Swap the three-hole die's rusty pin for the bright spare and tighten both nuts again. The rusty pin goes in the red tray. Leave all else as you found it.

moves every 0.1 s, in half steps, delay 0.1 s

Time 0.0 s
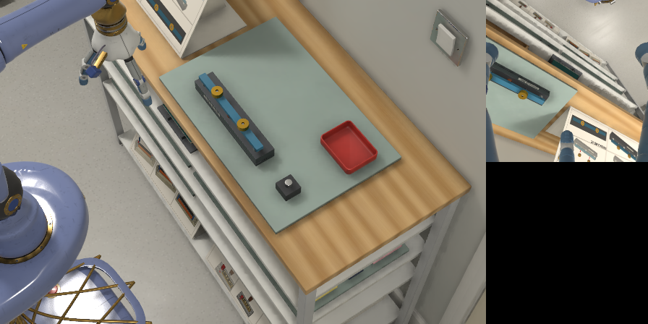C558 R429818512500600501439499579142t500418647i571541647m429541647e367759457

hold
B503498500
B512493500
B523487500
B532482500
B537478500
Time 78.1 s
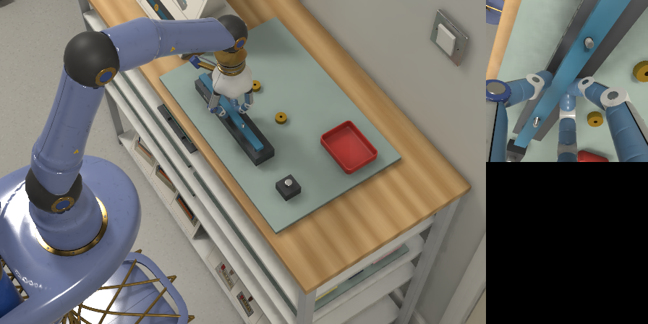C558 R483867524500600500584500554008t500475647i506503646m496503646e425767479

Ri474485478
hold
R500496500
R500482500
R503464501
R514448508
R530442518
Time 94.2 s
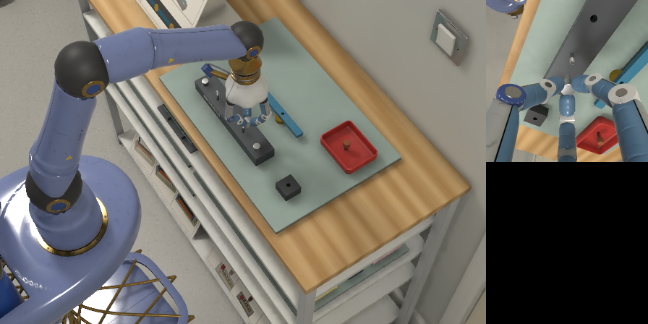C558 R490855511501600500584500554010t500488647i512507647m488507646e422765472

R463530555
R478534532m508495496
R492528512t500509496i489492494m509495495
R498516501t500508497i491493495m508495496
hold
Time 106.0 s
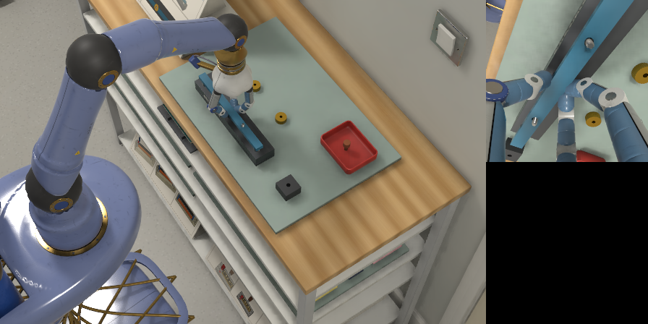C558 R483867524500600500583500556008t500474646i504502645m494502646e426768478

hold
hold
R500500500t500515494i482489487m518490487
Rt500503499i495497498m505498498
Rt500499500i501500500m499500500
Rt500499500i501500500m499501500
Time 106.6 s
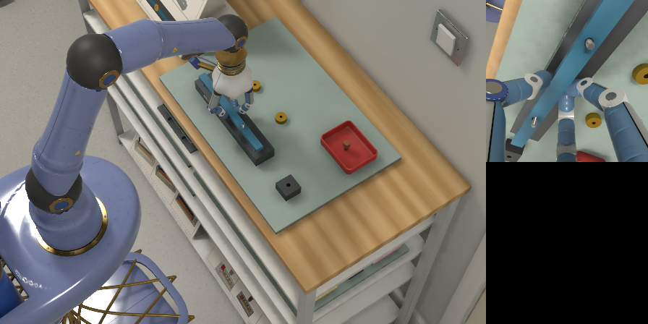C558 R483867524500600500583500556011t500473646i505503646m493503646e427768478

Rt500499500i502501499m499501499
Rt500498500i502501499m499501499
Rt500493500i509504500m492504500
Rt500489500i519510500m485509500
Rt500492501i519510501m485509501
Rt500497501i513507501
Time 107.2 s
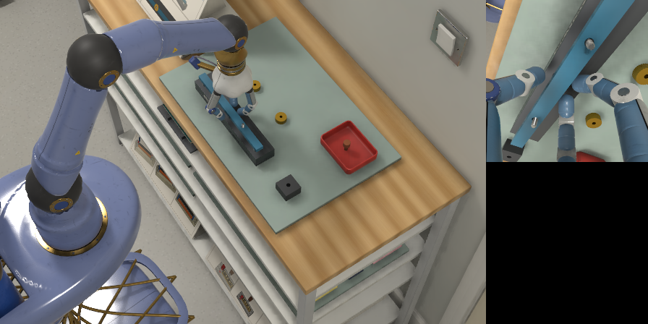C558 R483867524500600500583500556033t500464646i517509646m483509646e427768478

R500494500t500502500
R500476500500502500500t500504500i501501500
R513458499500504500500t500505500m499501500
R547454499500504500500t500505500
R581464499500506500500t500503500i499500500
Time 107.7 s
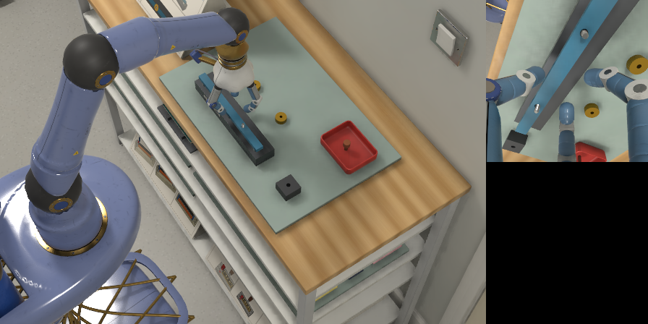C558 R487860524500600500584500554044t500467647i525514646m475514647e427768478

R603486500500506500500i499499500m502499500
R603512500500506500500t500507498i490494497m510494496
R581546499499506498500t500503500i500499500m501500500
R551562498499506498500t500508498i491495497m508495497
R523556500501506497500t500499501i504503502m495503502
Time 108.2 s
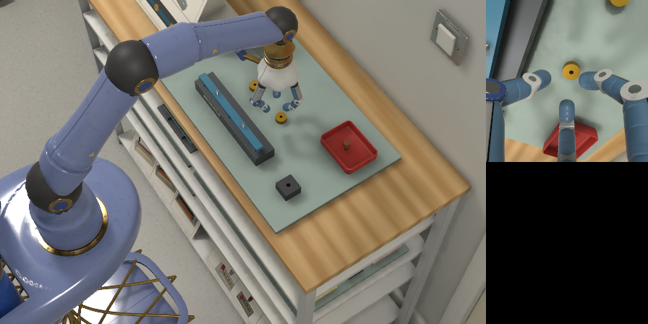C558 R509864524499600500587501550033t500473646i521512645m480512645e441777482

R509540501t500499501
R500518500
hold
hold
R498512501t500501500i500499500m501500500
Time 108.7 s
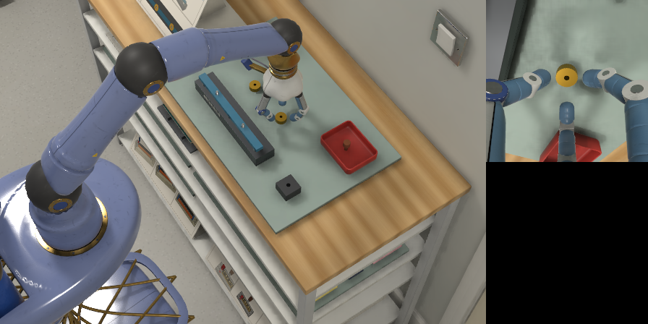C558 R510871524500600500588500548039t500472647i523514647m476514647e445780483

R498526501
R498526501
R497518499t500501500
R499510498
hold
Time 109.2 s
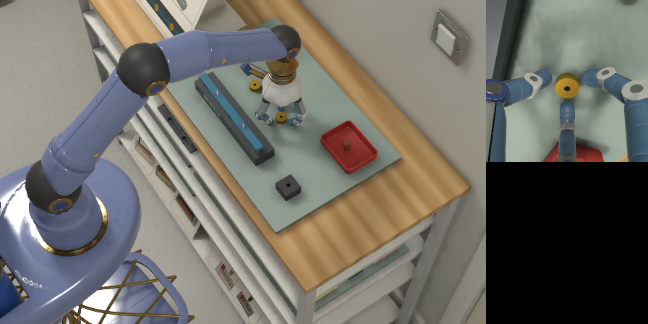C558 R510876524500600500588500548037t500473647i523513647m477514647e446781484

hold
Rt500503500i497499500m502498500
Rt500505500i495498500m504497500
Rt500505500i495498500m504497500
Rt500505500i495497500m505497500
Rt500505500i495497500m505498500
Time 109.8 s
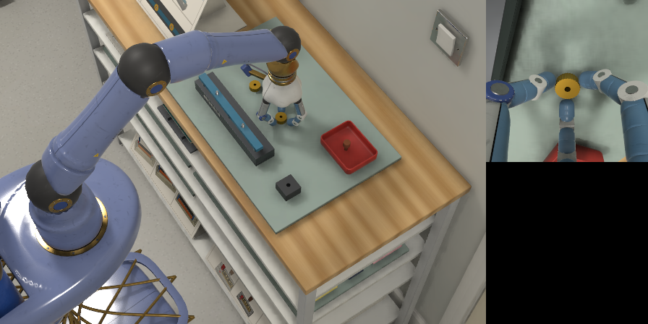C558 R510876524500600500588500548027t500479647i519511647m481511647e446781484

Rt500501499i497499499m502499499
R500500500t500504498i494496497m505497498
Rt500507496i490494494m508495495
hold
Rt500508497i491494496m509496496
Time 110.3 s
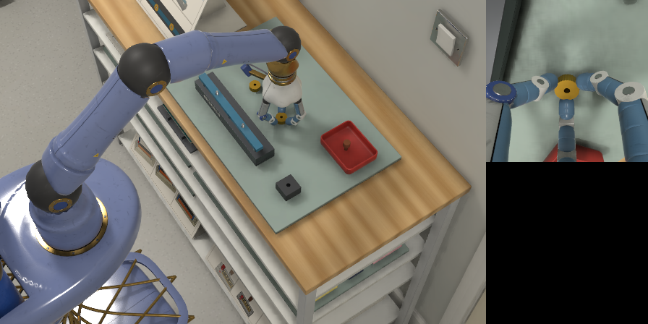C558 R510876524500600500588500548022t500481646i516510646m484509646e446781484

hold
hold
R500482500500480500500m508496497
R500460500500456500500
R495434498499434503500i490493495m508495496
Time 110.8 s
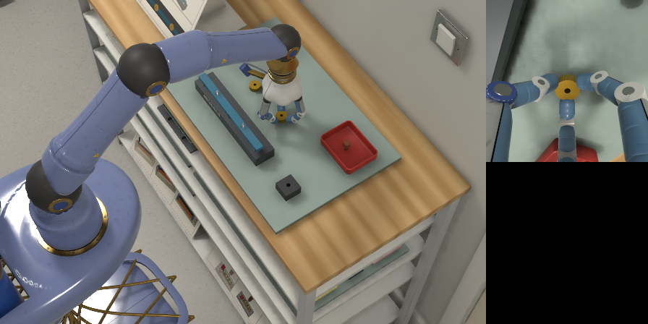C558 R510874524500600500582500557021t500481646i517510646m484509646e446781483

R485422493499420503500t500509496i489492494m510494495
R462430478501414502500t500510496i488491493m511493494
R435448465501412502500i487491493m512493494
R424474458499412503500
R430496462499416503500m512494494
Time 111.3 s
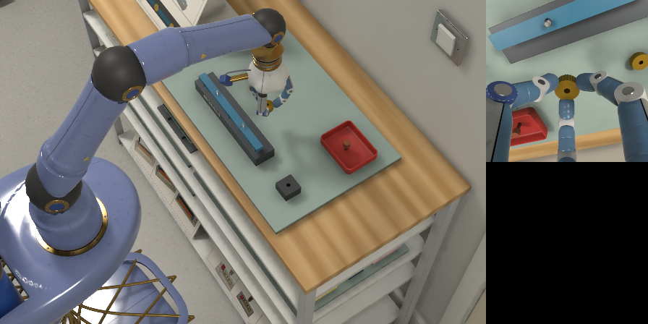C558 R498857518501600501513499599021t500481646i516510646m484509646e434770473

R449506472499428503500e465478470
R468508482499444503500
R484506491499468503500
hold
Rt500509496i490492494m509495495
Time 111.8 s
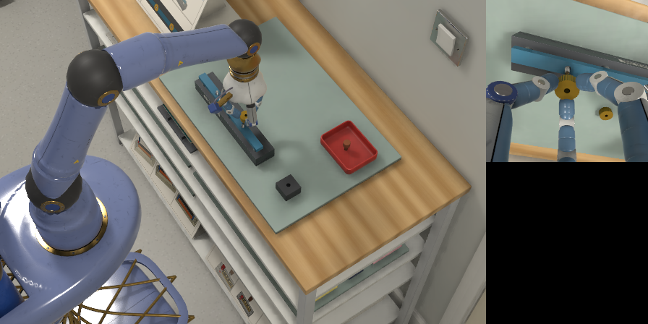C558 R490858513500600500471500596021t500481646i516510646m484509646e428767468

Rt500507497i492494496m507496497
hold
R497502497
R495504493
R493504492
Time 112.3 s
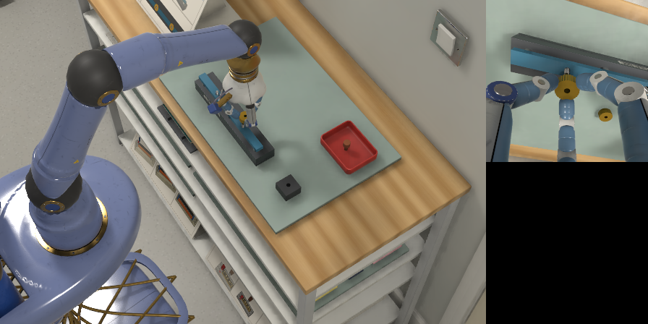C558 R490859513500600500471500596021t500481646i516510646m484509646e428767468

R493502492
R495504493
R499506496
R499508498
R500508500
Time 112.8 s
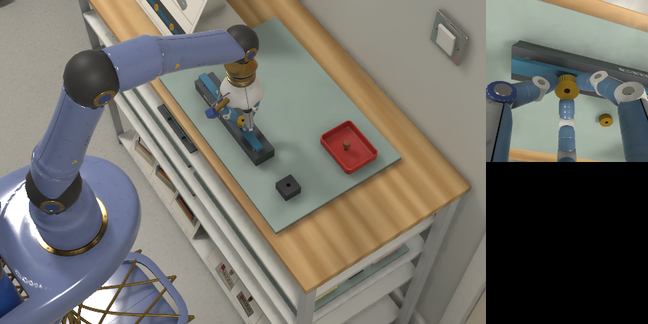C558 R489861511500600500471500596021t500481646i516510646m484509646e427766468

R500508500
R500508500
R500506500
hold
hold
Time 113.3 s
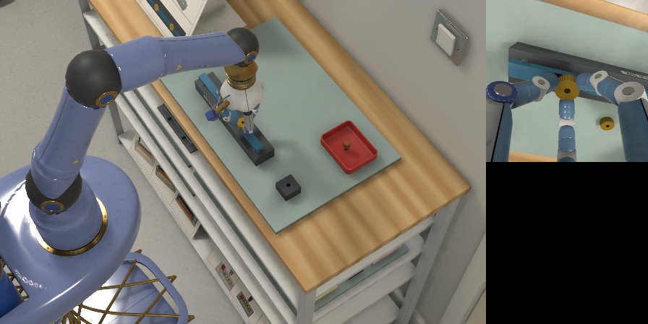C558 R489862511500600500471500596021t500481646i517510646m484509646e428767468

R500500500500542500500
R500500500499584498500
R500500500499600498500t500508496i491493495m508495496
R500500500501602497500t500509496i490492494m509494495
R500500500501604497500t500510496i488491494m511493495
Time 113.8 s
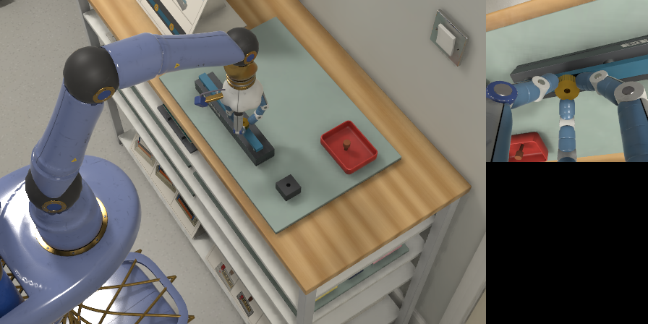C558 R489862511500600500539500592021t500481646i517509646m484509646e426766470

R500500500500602500500t500511495i487492493
R500500500500604500500
R498500501500602500500
R498500501501602497500m510493494
R500500500501602497500
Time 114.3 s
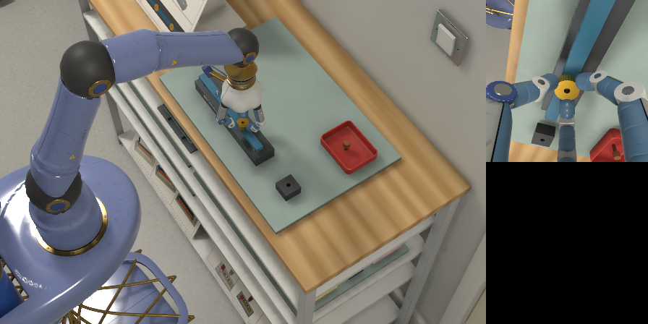C558 R489862511500600500595500530021t500481646i517509646m484509646e425766473

R500500500499602498500
R500500500500602500500
R500500500502604499500
R500498500499602498500
R501498502499602498500
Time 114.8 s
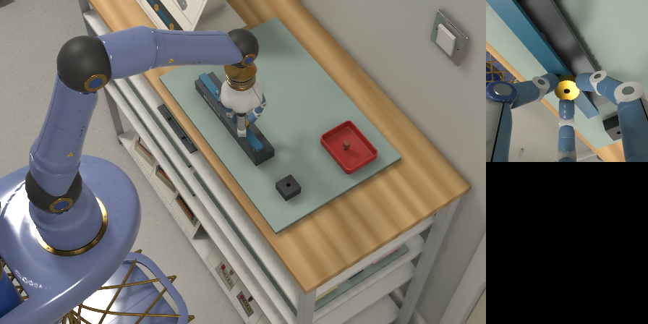C558 R488863511500600500574500432021t500481646i516509646m484509646e423766476

R501500502499604498500
R500500500499602498500
R500498500499602498500
R500498500501602497500
R500500500501602497500
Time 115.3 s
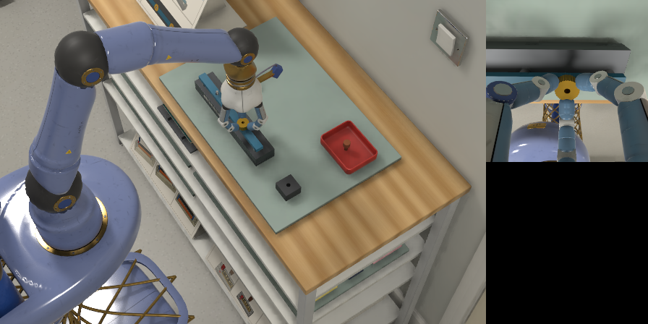C558 R488863511500600500496500400021t500482646i516509646m484509646e422766478

R500500500500602500500e499502503
R500498500500598500500
R500498500500576500500
R500500500499552498500
R500500500500542500500
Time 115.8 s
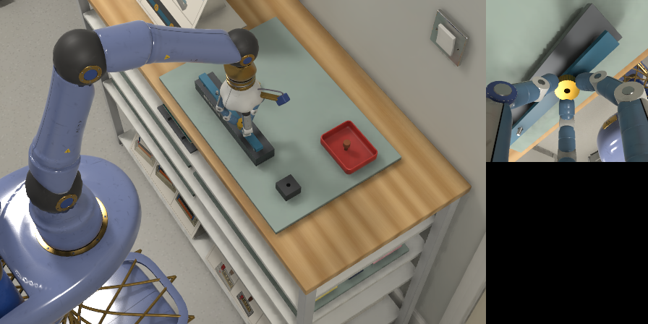C558 R488863511500600500424500435021t500481646i516509646m484509646e421766479

R500500500500538500500t500509496i490493495m509494496e487504533
R500502500500538500500t500507497i493495496m506496497e473508564
R500500500500530500500t500503499i497497499m503498499e474510561
R500498500500518500500t500499500i499500500m500500499e483508541
R500498500500476500500i500501500m499500500
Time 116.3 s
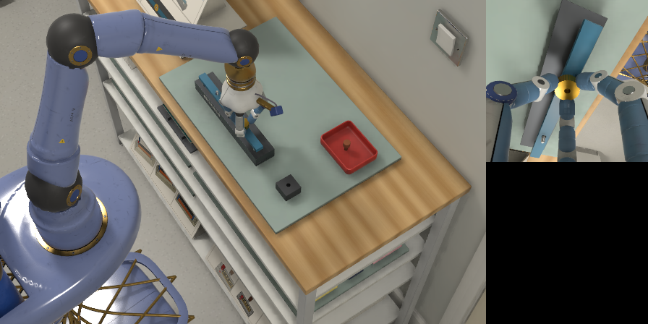C558 R489863511500600501407500463022t500481646i517510646m484510646e417767489

R500500500498426501500t500498500i501501500m499500500
R500500500500398500500i502501499m498501500
R500500500500392500500t500498500m498502500
R500500500500392500500
R500500500500392500500t500498500i502500500
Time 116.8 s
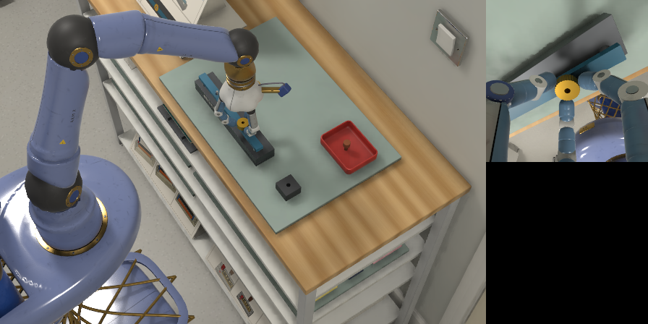C558 R488863511500600500458500409028t500478646i519511646m481511646e417767488

R500498500500392500500i502501500m498501500
R500498500501392502500
R502500499501392502500t500499501i501501501m498501501
R502500499501392502500
R499500498500390500500t500499500
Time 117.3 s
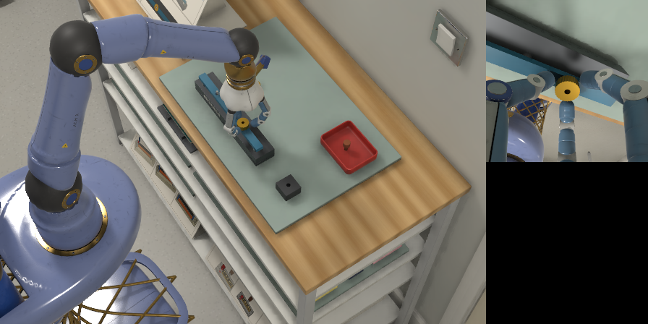C558 R489863511500600500554500416032t500476647i521512646m479512646e419766484

R499498498500390500500
R500498500501392502500
R500500500501392502500
R500502500501392502500
R500500500500392500500
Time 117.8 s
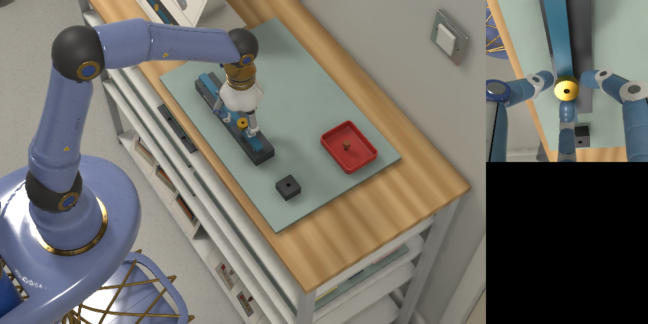C558 R488863511500600500600500503033t500475646i522512647m478512647e420766481

R500500500500392500500
R500500500501394502500
R500498500499392503500
R500498500498390501500
R500500500500392500500
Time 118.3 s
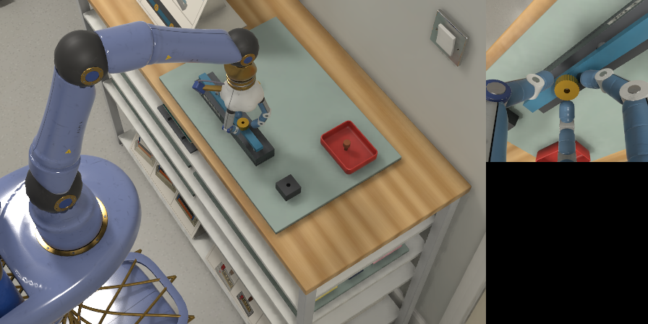C558 R489862511500600500551500586033t500475646i522512647m478512647e422766478

R500500500501392502500
R500500500501392502500
R500500500500390500500
R500500500500392500500
R500500500501392502500
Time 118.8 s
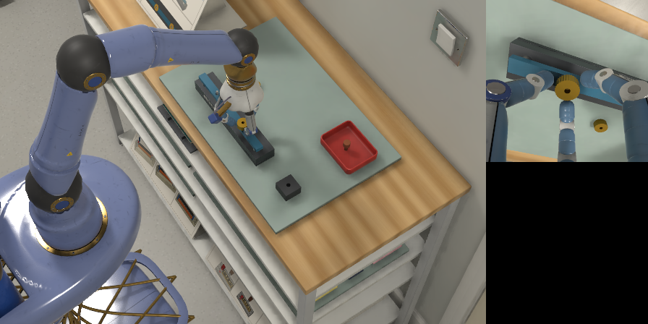C558 R489863511500600500453500588033t500475646i522512647m478512647e423766476

R500500500499392503500
R500500500500390500500
R500500500500392500500
R500498500500394500500t500501500i498499500m501499500
R500500500500412500500t500505500i495497500m505497500
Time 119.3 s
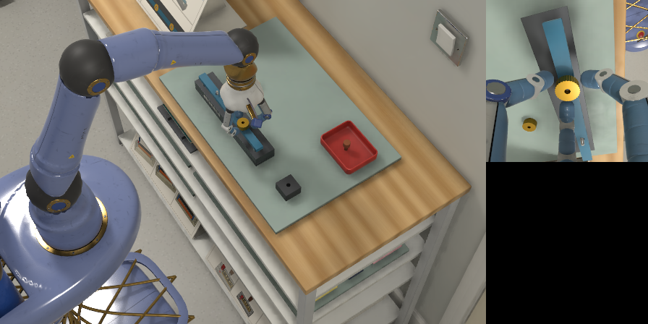C558 R489863511500600500400500507033t500475646i522512647m478512647e425766473

R498500501501440502500
R500500500501456502500t500505500i495497500m505497500
R500500500500460500500t500501500i497499499m502499499
R500502500498462501500t500504498i492496496m507496497e519506471
R500502500498466501500t500508496i488492493m512494494e532510449
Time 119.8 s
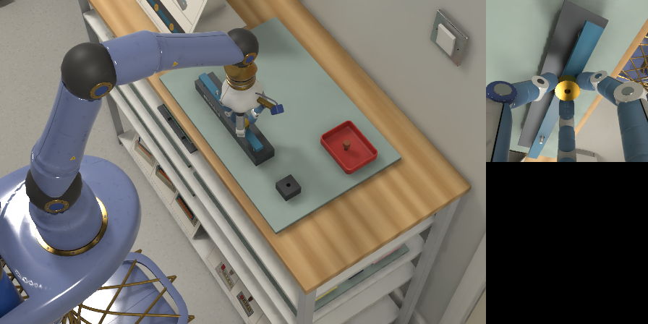C558 R488863511500600499412499452023t500480647i517510647m483509646e427766469

R502498499502482499500t500507497i491494495m508496496
Ri491492495m510495495
R500498500500500500500t500507497i491492495m511495495
hold
R502498499500514500500t500508496m511495494
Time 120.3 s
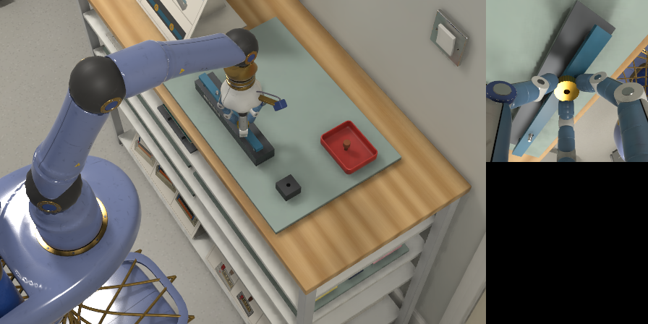C558 R488863511500600500416500445021t500481646i516510646m483508646e429767465

R502498499500554500500i490492494
R500498500499590498500i489491494m512494494
R500498500499606498500t500509497m512493494
R500498500501610497500
R502498499501610497500t500509496m511493494
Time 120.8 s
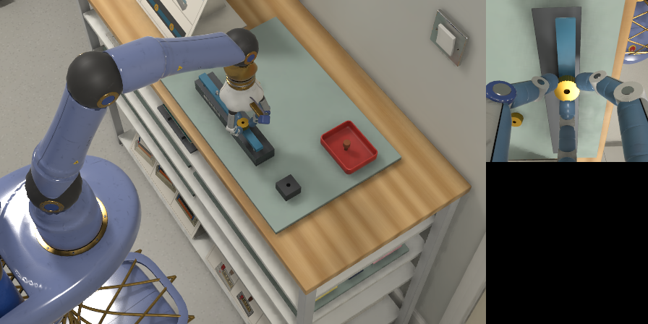C558 R488863511500600500400500509021t500481646i517509646m485509646e428767467

R500498500499608498500i487493493
R500498500500606500500
R500498500500608500500
R499498498499610498500
R500498500499608498500
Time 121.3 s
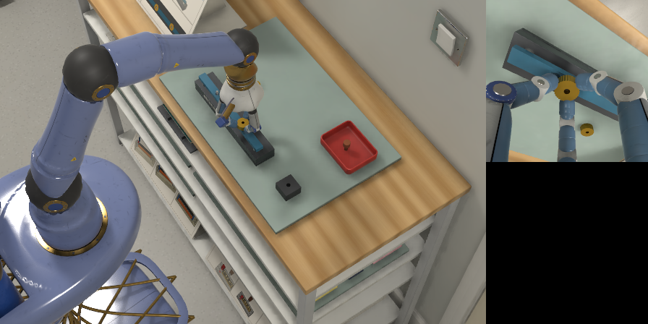C558 R489863511500600500463500593021t500481646i516509646m484509646e426766471

R500496500501608497500
R499496498502608499500
R499498498500608500500
R500498500500608500500
R500496500499608498500
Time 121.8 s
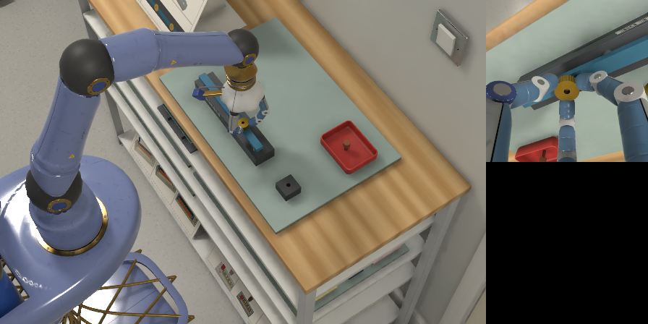C558 R489863511500600500551500586021t500481646i516509646m484509646e425766473

R500496500499608498500
R500498500499608498500
R498498501499608498500
R498496501502608499500
R500496500502608499500i488493494m511492494
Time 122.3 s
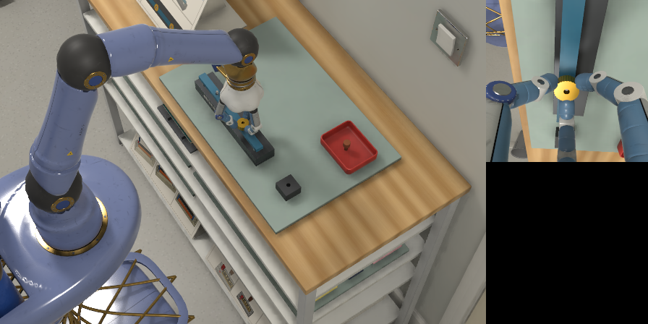C558 R489863511500600500600500502021t500481646i516509646m484509646e423766476

R500496500499606498500
R498496501499608498500
R498498501499608498500
R500498500499608498500
R500496500500608500500
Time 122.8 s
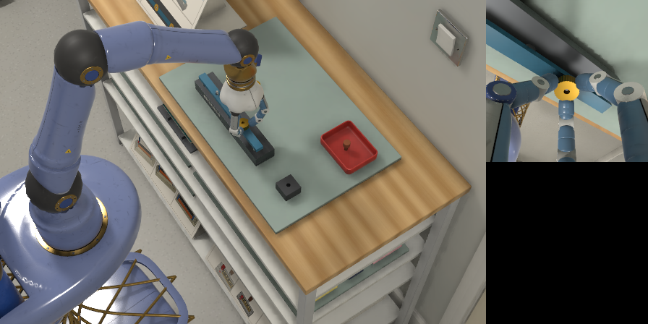C558 R489863511500600500555500416021t500481646i516509646m484509646e422766479

R500496500502608499500
R500498500499608498500
R501496502499608498500
R501496502499606498500e497500503
R500496500500600500500
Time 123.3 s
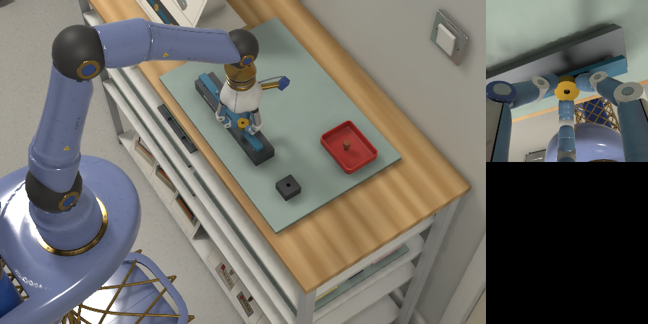C558 R489863511500600500459500409021t500481646i516510646m484509646e420766481

R500498500500578500500
R500498500500556500500
R500496500499546498500
R500498500500542500500i489492494e487504528
R500498500500538500500t500506498i493495497m507495497e477510552
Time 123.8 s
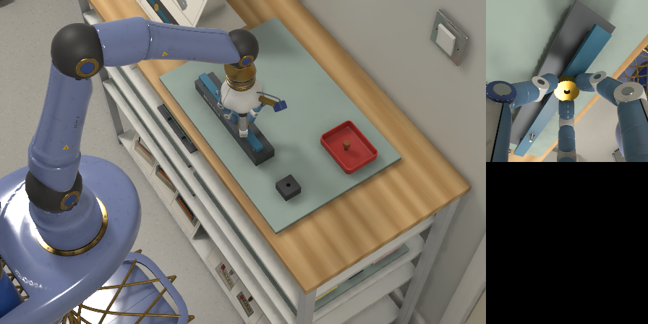C558 R488863511500600500412500453021t500481646i516509646m484508646e419766485

R501496502500526500500t500501500i499499500m501499500e479510546
R500496500500496500500t500499500i500501500m499500500
R500498500500446500500t500499500i501501500m498501500
R500500500500408500500t500498499i501501499m498501499
R500500500500392500500t500497499i502501499m498502499
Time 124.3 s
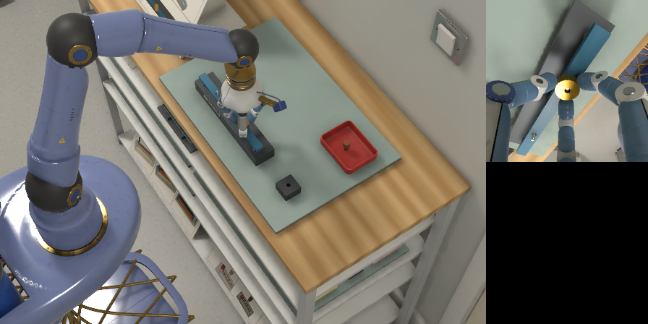C558 R489863511500600500420500440025t500479646i518511647m482509646e417767490

R500498500500390500500
R500498500500392500500t500499500i502501499m498501500
R500500500500392500500t500499501i502501500m498501501
R500500500501392502500
R499500498501392502500t500499501i501500501m499501501
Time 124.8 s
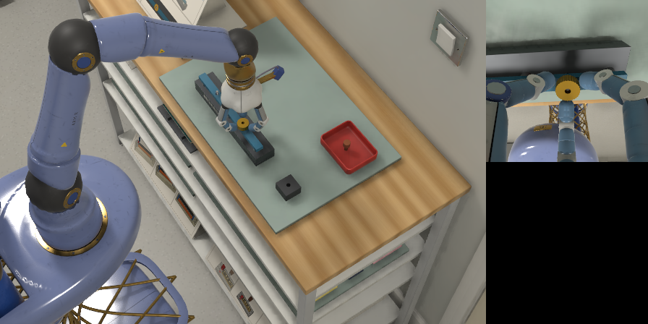C558 R489863512500600500509500400030t500477646i520512646m480511646e418767485

R500500500501392502500
R500498500500390500500
R500498500500392500500
R499500498501392502500
R500500500501392502500
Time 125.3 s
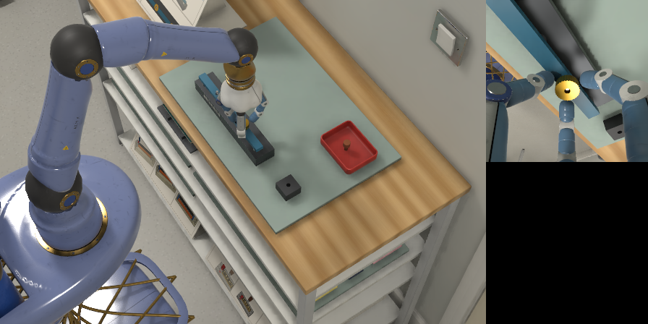C558 R488863511500600500589500455032t500476647i521512647m479512647e420766482

R500500500501390502500
R500500500500392500500
R502500499500392500500
R500498500501392502500
R500498500499392503500
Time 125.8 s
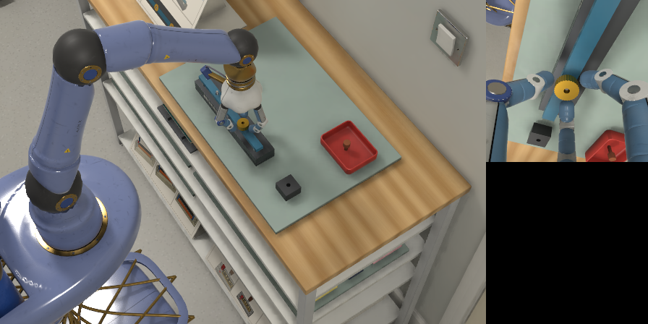C558 R489863511500600500580500560032t500476647i521512647m479512647e421766479

R500500500500392500500
R500500500500392500500
R500498500500392500500
R500500500501390502500
R500500500499392503500
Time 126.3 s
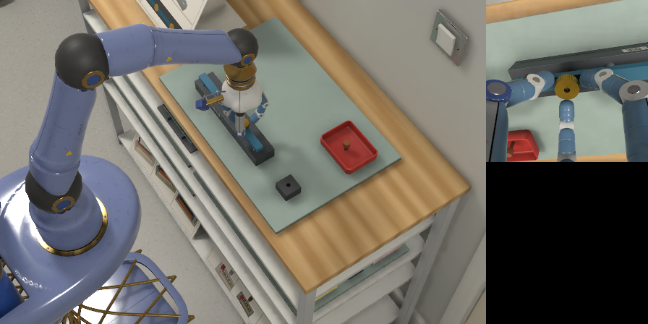C558 R489863511500600500500500600032t500476647i521512647m479512647e422766476

R500500500498392501500
R500500500500392500500
R500500500501390502500
R500498500501392502500
R500500500500392500500
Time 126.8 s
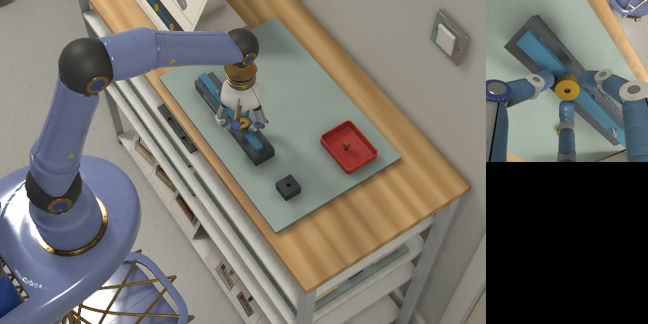C558 R489863511500600500415500553032t500476647i521512647m479512647e424766474

R500500500500392500500
R500500500500400500500t500505500i496498500m504498500
R500500500501428502500i495497500
R500498500500452500500t500505500m505498500
R500500500500460500500t500501499i498499499m502499499
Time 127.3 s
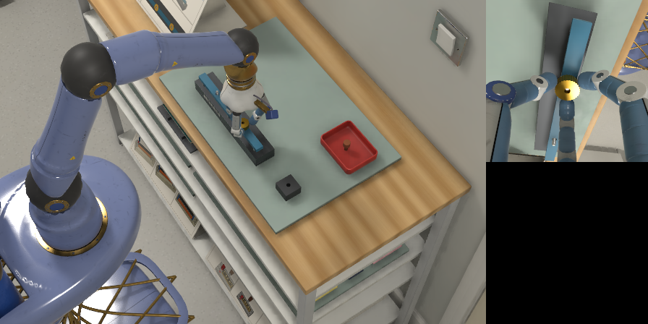C558 R489863511500600500404500472025t500480647i518511647m482510647e425766472

R497502499498460501500t500504498i494496497m506497497e514504480
R500502500498462501500t500508496i489493494m511494494e530508454
R502500499500476500500t500510496i488493494m511494495e526508460
Ri490493494
R500498500t500510496i490492494m513493494
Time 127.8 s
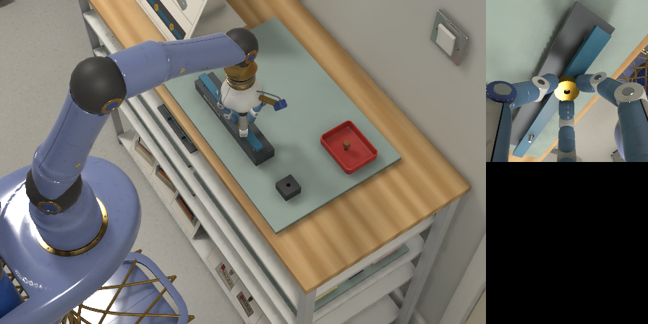C558 R489863511500600500416500445021t500482646i515510646m483509646e430767465

Rt500506497i494494496m509496496
Ri494494497
hold
Rm508496496
hold
R500496500
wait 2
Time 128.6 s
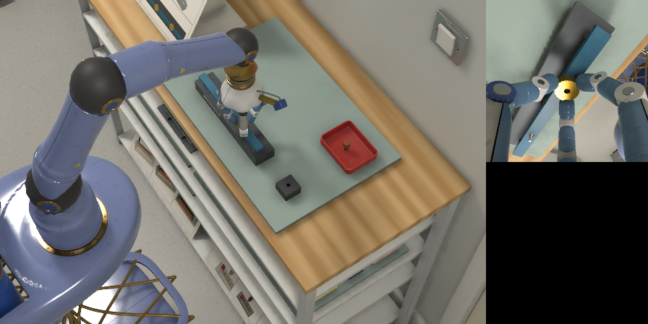C558 R488863511500600500416500446022t500481646i516510646m483509646e430767465

R500498500502544499500
R500498500502590499500
R500498500499606498500i492494495m508494496
R502498499499608498500t500508497i490493495m509493496
R500496500501608497500t500509496i489493494m510492495
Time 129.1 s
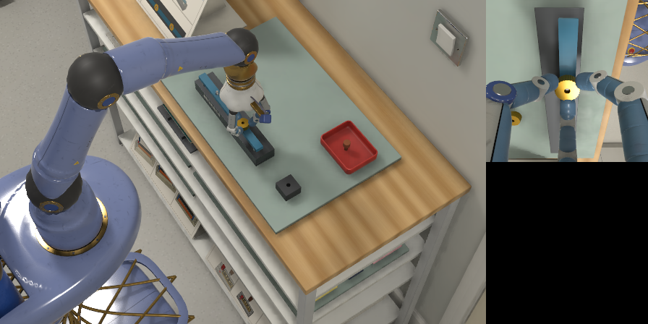C558 R488863511500600500401500515021t500481646i517509646m484510646e428767468

R500496500501608497500t500510496i488493494m510492494
R500498500500608500500
R499498498500608500500m510492494
R499496498500608500500
R499496498499608498500
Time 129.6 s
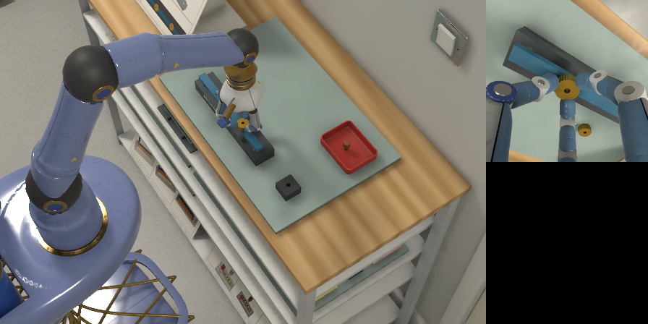C558 R489863511500600500451500587021t500481646i517509646m485510646e426766470

R500498500499608498500
R500496500499608498500
R500496500502606499500m509491495
R500496500502608499500
R500496500499608498500
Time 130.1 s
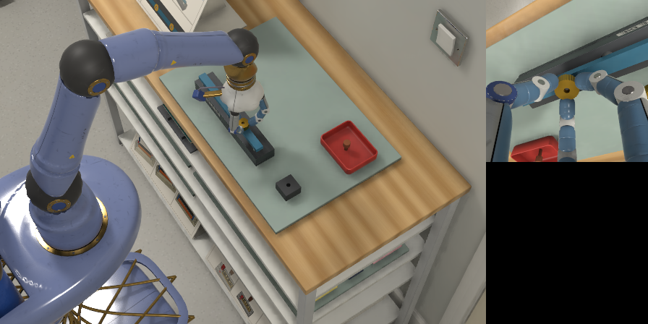C558 R489863511500600500548500588021t500481646i517509646m484509646e425766473

R500498500499608498500
R500496500499606498500
R500496500500608500500
R500498500502608499500
R500496500501608497500
